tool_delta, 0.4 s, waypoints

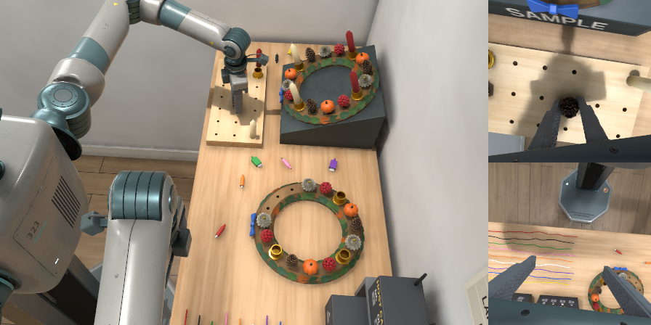R -129 714 261, 0 100 0, 14 0 99, 128. L -30 1042 961, 0 100 0, 22 0 -98, 33. Base. Camera 1091, 0 82 57, 100 1 0

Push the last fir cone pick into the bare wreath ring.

R500500500500500500500 L505518425500500500494 B500500500
